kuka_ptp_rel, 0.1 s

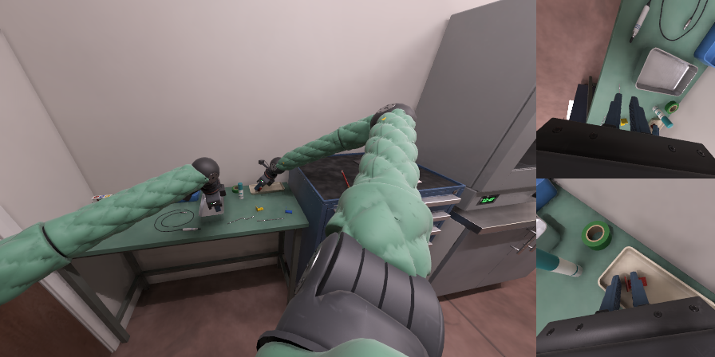R joints 14 106 -46 100 -68 20 -14, 623 -819 31, 61 4 -79, 7 -100 0, 18. L joints 84 -13 -85 88 68 -81 -29, 582 -477 130, 20 -28 -94, 73 -59 34, 15. Torso joints 590. Camera 107 -88 577, 46 -75 -48, -85 -52 0

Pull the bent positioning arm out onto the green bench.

R: PTP_REL {A1 0.09, A2 0.15, A3 -0.17, A4 0.13, A5 0.13, A6 -0.11, A7 -0.07}
